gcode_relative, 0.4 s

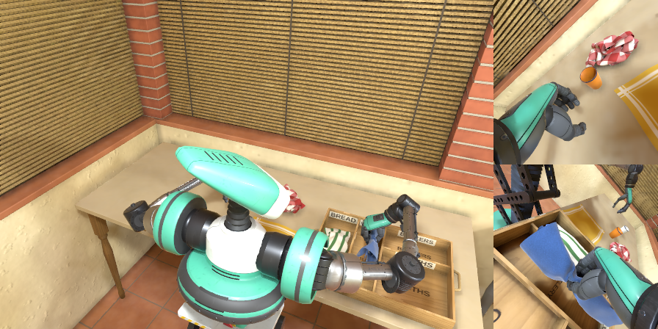R 497 -348 920, 1 -2 -100, -21 98 -3, 2, tips 17 33 124, 21 52 126, 4 49 126, -13 47 122, -28 49 109. L 497 290 940, 0 -1 -100, -100 -2 0, 38, tips 15 -20 124, 21 -73 125, 4 -74 126, -12 -74 121, -28 -76 109. Base. Camera -594 -336 1915, 76 37 -54, 43 -90 -1

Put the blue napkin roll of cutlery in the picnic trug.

T1 G91 G1 X0.6 Y-2.8 Z-36.7 A-1.6 B-0.5 C0.0 S0.0
T2 G91 G1 X0.0 Y0.0 Z0.0 A0.0 B0.0 C0.0 S37.8
